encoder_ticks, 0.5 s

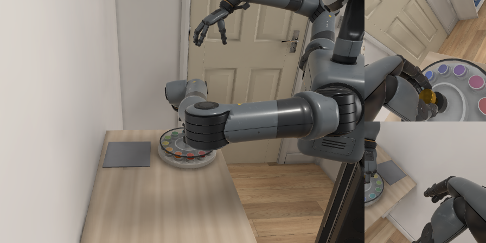R joints 37 119 -16 114 131 -62 -11, 490 -340 369, 1 0 -100, 82 57 1, 96, tips 17 -13 122, 29 106 123, 6 107 125, -18 107 121. L joints 76 49 -78 110 97 -46 -24, 493 -53 97, 4 0 -100, 7 100 0, 23, tips 19 -26 124, 25 -66 125, 6 -65 125, -14 -42 56. Torso joints 614. Base. Camera 234 920 666, 25 -85 -47, -95 -30 4
2470,3404,1866,3349,3543,1346,1918,96,17,-13,122,29,106,123,6,107,125,-18,107,121,2914,2601,1162,3298,3148,1521,1773,23,19,-26,124,25,-66,125,6,-65,125,-14,-42,56,614,0,0,2048

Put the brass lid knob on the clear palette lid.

2466,3395,1871,3345,3535,1341,1921,96,17,-13,122,29,106,124,6,107,125,-18,107,121,2937,2367,1250,2941,3401,1065,1030,8,20,-49,116,24,-53,121,6,-56,121,-13,-42,56,614,0,0,2048
